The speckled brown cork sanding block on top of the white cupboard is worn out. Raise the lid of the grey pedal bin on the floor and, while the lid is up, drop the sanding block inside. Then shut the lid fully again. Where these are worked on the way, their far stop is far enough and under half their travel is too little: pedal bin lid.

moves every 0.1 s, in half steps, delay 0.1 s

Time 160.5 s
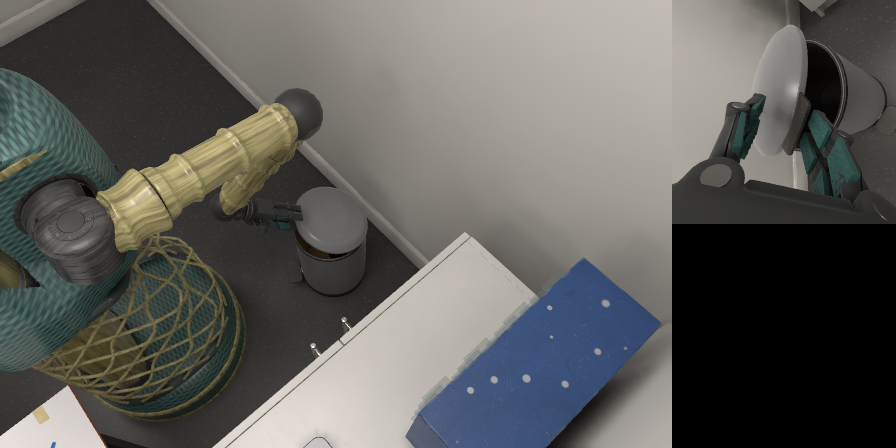C563 R451893456578561516440579487055e469755449

R487574498502500494500e467580499
R493560500502500497500
R498546499501500498500
R497540498500498497500
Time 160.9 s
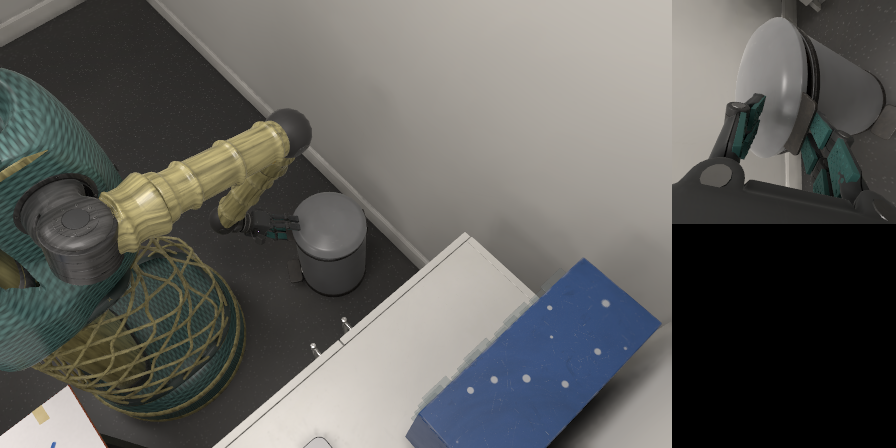C563 R449907455580558516443582488055e462769449

R498524499
R498508499500500500500
hold
hold
R472492495502500501519
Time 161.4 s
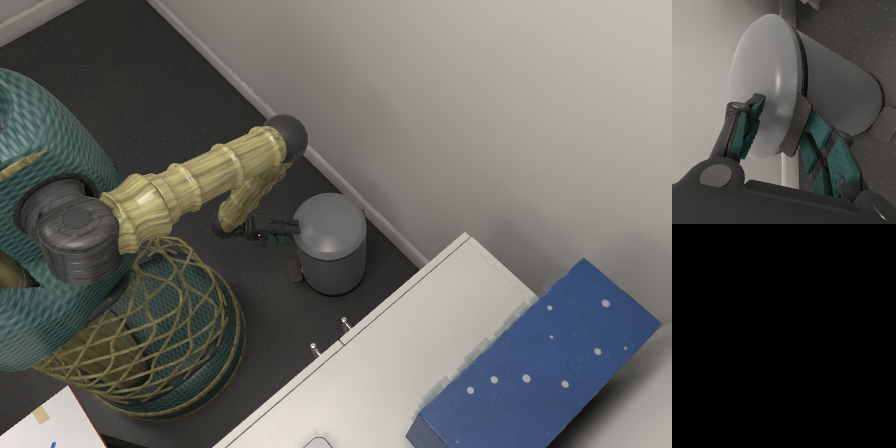C563 R448910455580557517444582488055e461772449

R446482489500500503537e490504507
R438458488498500506500e497484510
R445434488497500510530e512456511
R455418488498500513500e523436509
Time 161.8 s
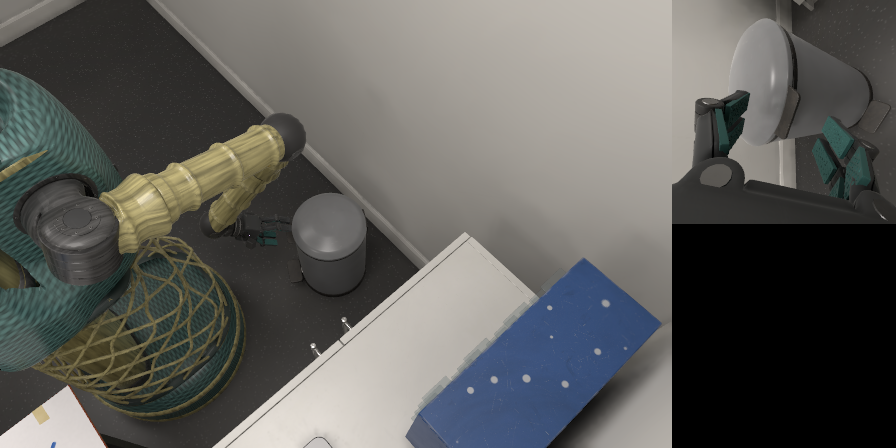C563 R439906453579559517442581488092e460771450

R463416491498500513510e526430508
R472426495497500510500e524438505
R479444495497500508500
R490470497
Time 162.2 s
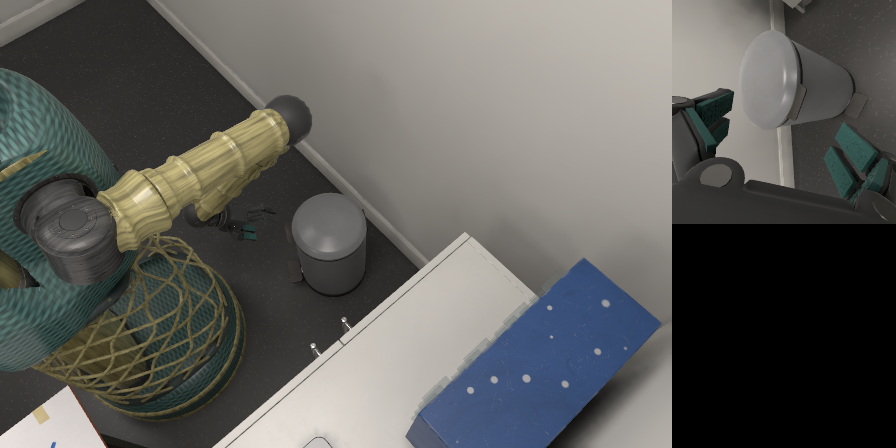C563 R430887451572567516434574486112e465755452

hold
hold
hold
hold
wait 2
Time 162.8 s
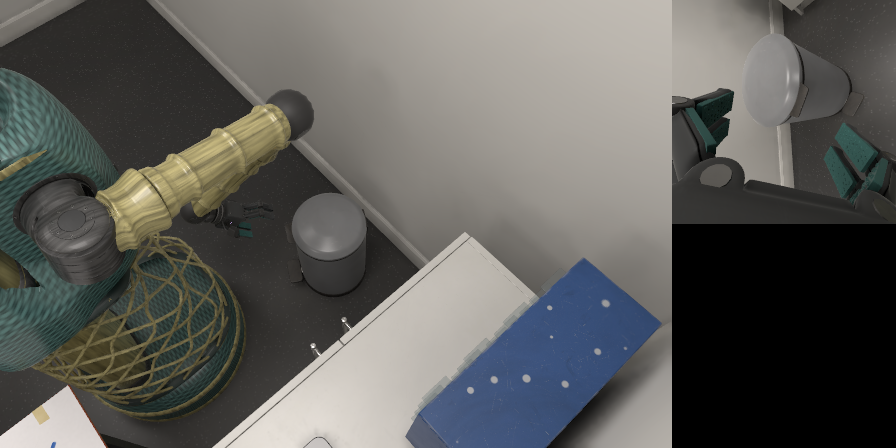C563 R429885451572568516434573486112e466754452

hold
hold
hold
R500500500499500502500
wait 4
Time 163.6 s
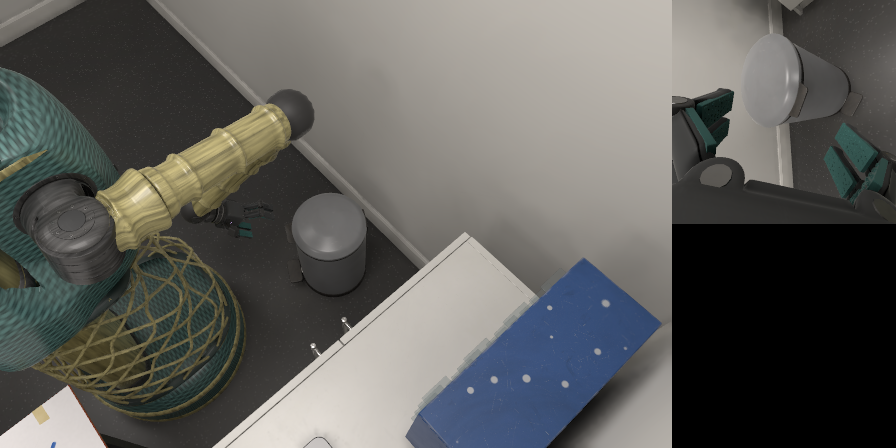C563 R429885451571568515433573486112e466754452

hold
hold
hold
hold
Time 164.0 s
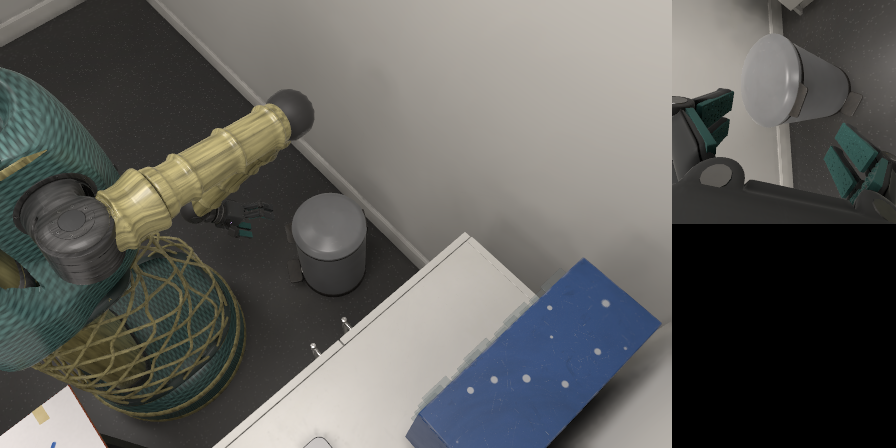C563 R429885451571568515433573486112e466754452

done
